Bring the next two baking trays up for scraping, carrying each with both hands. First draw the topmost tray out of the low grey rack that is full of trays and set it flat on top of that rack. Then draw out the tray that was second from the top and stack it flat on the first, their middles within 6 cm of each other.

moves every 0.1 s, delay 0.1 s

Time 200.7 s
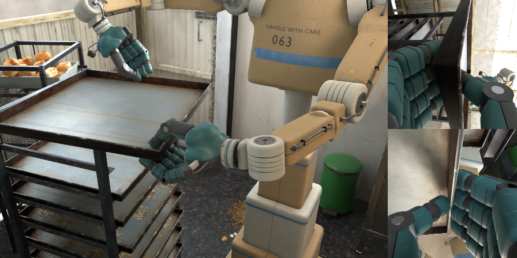C526 R449593549556582494523491597000t500484679i543508682m514508682r486508682l457508682e466534618 L478600431415517550488401512000t500503677i543479682m514479682r486479682l457479682e595580455

R488512517501498502500 L489509517498499501500
R495511513 L494506513497499498500
R500508510 L499503509497500497500
R502505507 L502500506498500499500
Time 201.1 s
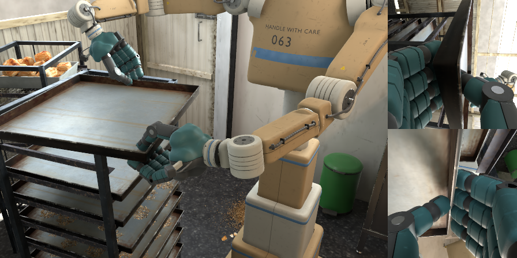C526 R441599555556583495522491597000t500484679i543508682m514508682r486508682l457508682e466540617 L471605437415520549484402512000t500503677i543479683m514479683r486479682l457479682e591579459

R502501505 L503498504497500501500
hold
hold
R503497503 Lt500490495l500508498
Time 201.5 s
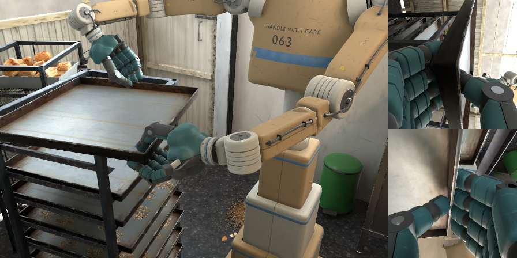C526 R441601556556583495522491597000t500484679i543508682m514508682r486508682l457508682e466542617 L470606438416523548482403514000t500503677i543479682m514479682r486479682l457479682e590579460

R503499503t500513494i500492496m500494497r500494497l500495497 L504497502500499499500t500492496i500507498m500507498r500506498l500506498
R503500503t500505498i500497499m500498499r500498499l500498499 L504498502499499498500t500497498i500502499m500502499r500502499l500502499
R503501503t500499500i500501500m500501500r500501500l500501500 L504498502498499497500t500501500i500499500m500499500r500499500l500499500
R501501503t500499500i500502500m500502500r500502500l500502500 L504498502498499496500t500501500i500498500m500498500r500498500l500498500
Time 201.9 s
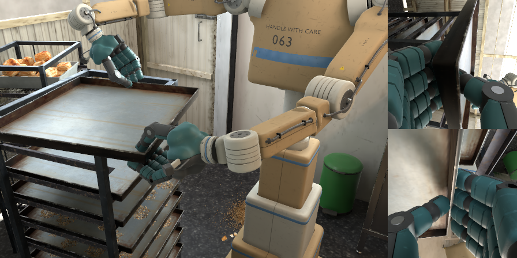C526 R441601557555583495522491597000t500483679i543509682m514509682r486509682l457509682e466542617 L470607438416525548479403514000t500503677i543479683m514479683r486479683l457479683e590579460

R498501503501500503500t500498500i500502500m500502500r500502500l500502500 L504498502499499497500t500502500i500498500m500498500r500498500l500498500
R491500505503499506500t500498500i500503500m500503500r500503500l500503500 L503497501499500498500t500503500i500498500m500498500r500498500l500498500
R483498507504499509500t500494500i500507500m500507500r500508500l500507500 L503498501499500498500t500509501i500495500m500495500r500495500l500495500
R475498510505499512500t500486501i500514501m500514501r500515501l500514501 L503498501t500522502i500489500m500489500r500489500l500489500
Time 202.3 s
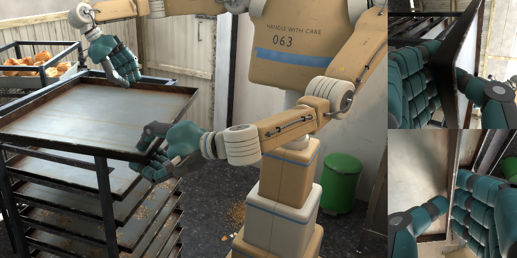C526 R437601558551586498521489597005t500481679i543512683m514512683r486512683l457512683e466542617 L470607438417530547474405515003t500505677i543476683m514476683r486476683l457476683e590580461

R468498513507499515500t500484501i500513501m500513501l500513501 L504497502500500499500t500528503i500484501m500484501r500484501l500484501
R462497515509499518500t500484501 Lt500529502i500481500m500481500r500481500l500482500
R459498517510499520500t500486501i500504500m500504500l500504500 L503497502t500522501i500488500m500488500r500488500l500488500
R459498517511499520500t500489501i500502500m500502500r500502500l500502500 L503497501t500515500i500495500m500495500r500495500l500495500
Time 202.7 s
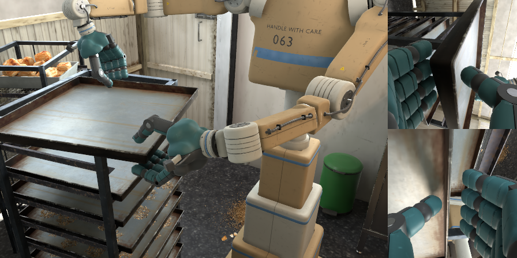C526 R421600563530595509523484596031t500468680i543525684m514525684r486525684l457525684e464541614 L471606438417531546473405515046t500530680i543459683m514459683r486459683l457459683e590580461

R461499517511500520500 L503496502i500501500m500501500r500501500l500501500
R464499515510500519500 L503496502i500503500m500503500r500503500l500503500
R468500513509500517500t500497501 L503496502i500504500m500504500r500504500l500504500
R476500510507500513500t500499501 Lt500501500i500505500m500505500r500505500l500505500
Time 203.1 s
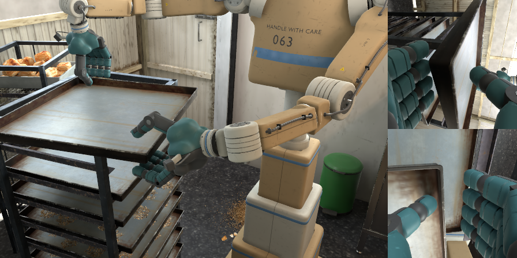C526 R403600569503597523528477593038t500462680i543526684m514526684r486526684l457526684e463542611 L471606438417531546473405515057t500541680i543458683m514458683r486458683l457458683e590580461

R484501509505500509500t500500501 L504496501
R488501513503500506500t500501501 L509496500
R491501519502501504500t500501501 L517497498i500501500m500501500r500501500l500501500
R491500528t500502501 L531498494
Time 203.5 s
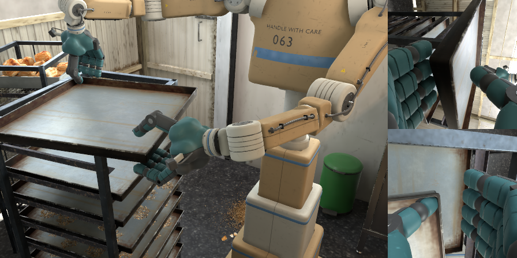C526 R394600573492596528530476592037t500463680i543526684m514526684r486526684l457526684e463544610 L473605438417531546473405515054t500541680i543461683m514461683r486461683l457461683e591581461

R490499536503502502500 L543499491
R488499542503503502500t500506500 L545509494
R488500545503503501500t500506500 L540520499501502501500
R487500546503503501500t500508500 L533531503
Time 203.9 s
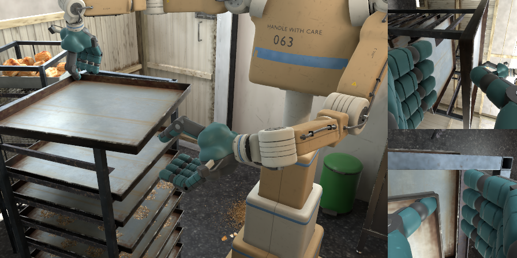C526 R389599586491595530532475591038t500463681i543526684m514526684r486526684l457526684e464539614 L490608434417532546472405516054t500541680i543462683m514462683r486462683l457462683e602592462

R487500545503503502500t500508499 L527538505
R488499542502503502500t500508499 L524542508500501500500
R488498542503503502500 L523541510
R483498549t500510498 L520542513500500499500
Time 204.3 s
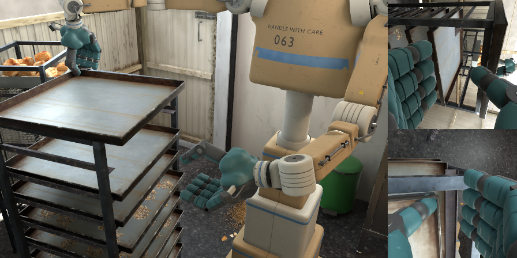C526 R386599599493595529532475591039t500461682i543526684m514526684r486526684l457526684e465535617 L502626435417530548474405515054t500541680i543462683m514462683r486462683l457462683e611599466

R478500553505506505500t500515498 L514541518
R495505509499500499500t500518497i500504500m500504500r500504500l500504500 L495497508
R494506505500501500500t500521497i500506500m500506500r500506500l500506500 L487478502
Rt500520496
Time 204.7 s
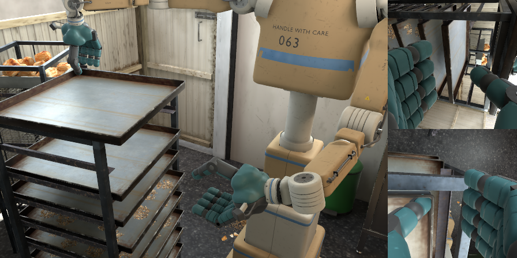C526 R386599602495597525524477594044t500458682i543528684m514528684r486528684l457528684e465535617 L506633438417530547474405515053t500541680i543462683m514462683r486462683l457462683e614604471

R501501506t500514496
R509499498 L509498493
R510498496t500506499 L508498495
Rt500502500 L505497498500500501500
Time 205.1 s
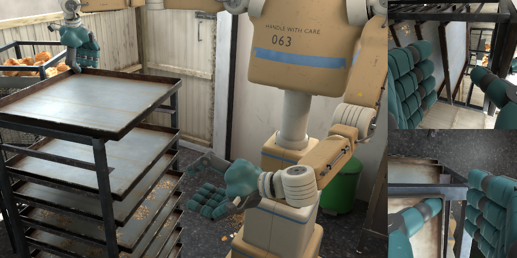C526 R383600604495596527527476593035t500471678i543532684m514532684r486532684l457532684e465534618 L505633438418531547472405515053t500541680i543462683m514462683r486462683l457462683e614603469

Rt500498501
R503496503t500492502
R503494504t500491502 L499498502
R503493504
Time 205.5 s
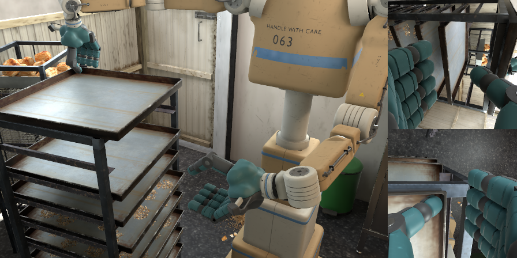C526 R384600604495596528528475593037t500469679i543532684m514532684r486532684l457532684e465534617 L505633438418531547473405515053t500541680i543462683m514462683r486462683l457462683e614603469

R503495505t500496501
R502496506t500499500
R501497507
R501497507
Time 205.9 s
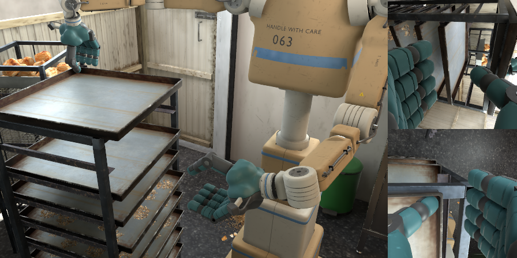C526 R383599605495596528528475593042t500465680i543532684m514532684r486532684l457532684e465533617 L505633438418531547473405515053t500541680i543462683m514462683r486462683l457462683e614602468

R501497506
R500497507
R500498508t500501500
R500498508t500502500
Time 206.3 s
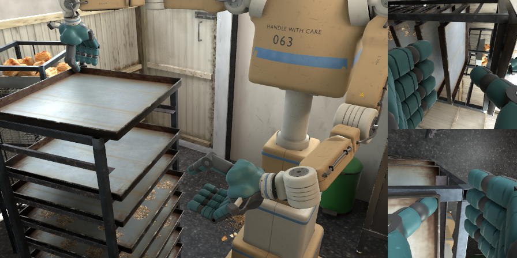C526 R382599607495596527528475593043t500463680i543532684m514532684r486532684l457532684e465534617 L505633438418531547473405515053t500541680i543462683m514462683r486462683l457462683e614602468

R500497509
R500498509t500503500 L502498501
R500498509
R500498509t500504500
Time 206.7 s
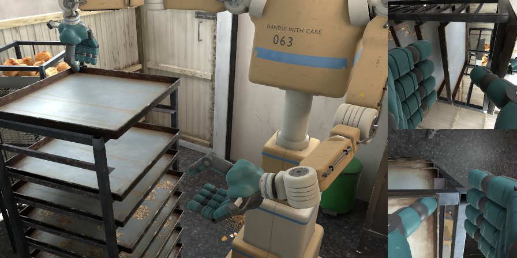C526 R381598609495596527528476593044t500462681i543532684m514532684r486532684l457532684e465535616 L505633438418531547473405515053t500541680i543462683m514462683r486462683l457462683e614602469

R500498510t500505500
R500498509
R501498510t500506499
R501498509t500506499
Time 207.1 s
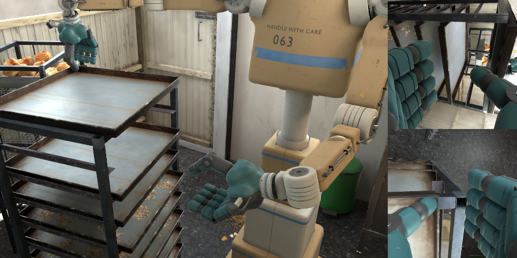C526 R379598611495596527528476593044t500463681i543532684m514532684r486532684l457532684e464535615 L505633438418531547473405515053t500541680i543462683m514462683r486462683l457462683e614602469

R502498507
hold
R504497502t500504499
hold
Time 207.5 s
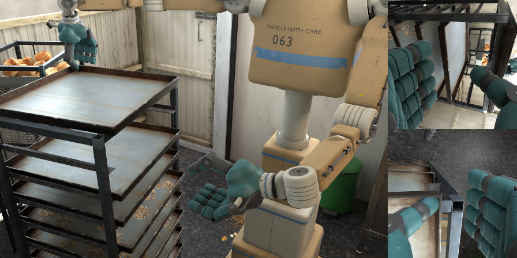C526 R378599613495596527528475593041t500465680i543532684m514532684r486532684l457532684e464535615 L505633438418531547473405515053t500541680i543462683m514462683r486462683l457462683e614602469

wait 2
Rt500502500
hold
R505497501501502502500t500498500i500503500m500503500r500503500l500503500 L503502503
R506496500503505504500t500497500 L506509505
